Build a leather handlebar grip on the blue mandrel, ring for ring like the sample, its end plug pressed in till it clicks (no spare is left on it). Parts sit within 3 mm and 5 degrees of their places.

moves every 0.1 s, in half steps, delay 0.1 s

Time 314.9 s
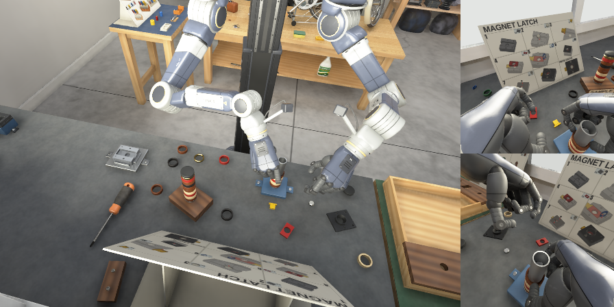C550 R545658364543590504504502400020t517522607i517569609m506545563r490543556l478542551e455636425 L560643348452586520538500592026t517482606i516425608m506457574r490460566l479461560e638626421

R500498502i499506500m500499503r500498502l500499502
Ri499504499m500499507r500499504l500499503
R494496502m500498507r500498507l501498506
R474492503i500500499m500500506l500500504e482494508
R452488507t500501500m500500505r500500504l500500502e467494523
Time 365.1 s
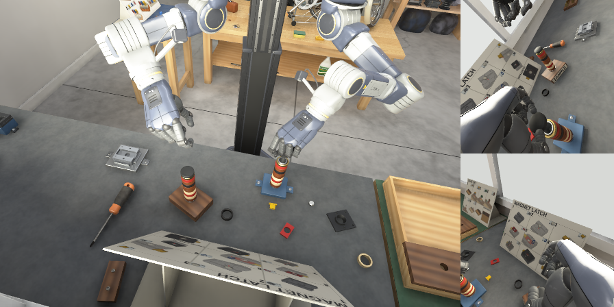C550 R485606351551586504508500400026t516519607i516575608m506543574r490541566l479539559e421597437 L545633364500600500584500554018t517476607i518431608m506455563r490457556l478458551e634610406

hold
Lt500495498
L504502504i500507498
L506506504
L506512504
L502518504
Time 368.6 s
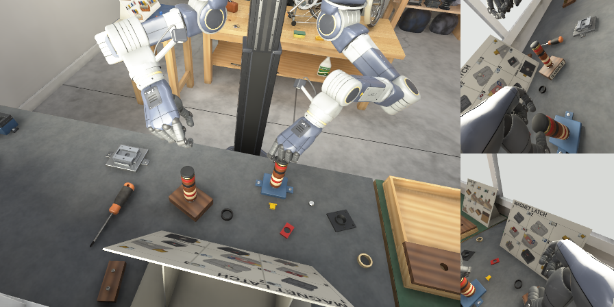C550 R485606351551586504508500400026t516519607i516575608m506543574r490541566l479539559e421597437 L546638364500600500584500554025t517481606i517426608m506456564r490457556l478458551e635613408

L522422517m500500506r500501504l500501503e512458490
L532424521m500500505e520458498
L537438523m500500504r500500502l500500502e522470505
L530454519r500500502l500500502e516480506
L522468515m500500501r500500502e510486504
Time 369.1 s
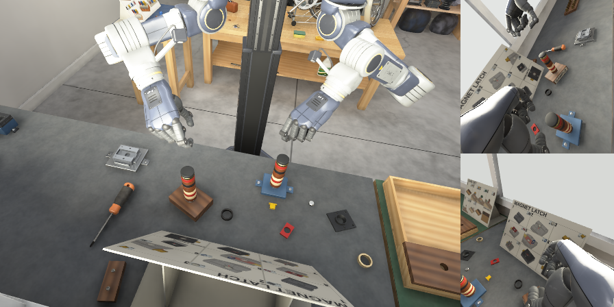C550 R485606351551586504508500400026t516519607i516575608m506543574r490541566l479539559e421597437 L552620368500600499584501554025t516481606i516425608m506456573r490459562l478461556e639604407

L512484510r500500502l501500502e506490502
Lr500500502
hold
Ll500500501
hold
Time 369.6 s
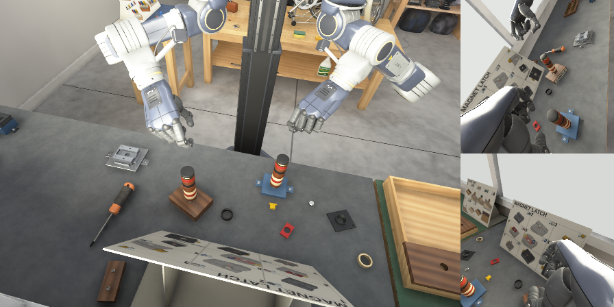C550 R485606351551586504508500400026t516519607i516575608m506543574r490541566l479539559e421598437 L555616370500600500584500554025t516481606i516425608m506456574r490459565l479461559e641602408

hold
hold
hold
hold
hold
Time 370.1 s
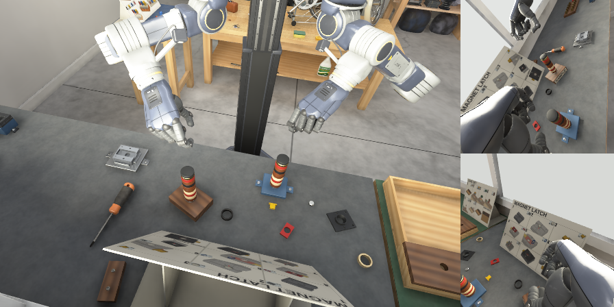C550 R485606351551586504508500400026t516519607i516575608m506543574r490541566l479539559e421598437 L555616370500600500584500554025t516481606i516425608m506456574r490459566l479461559e641602408

done
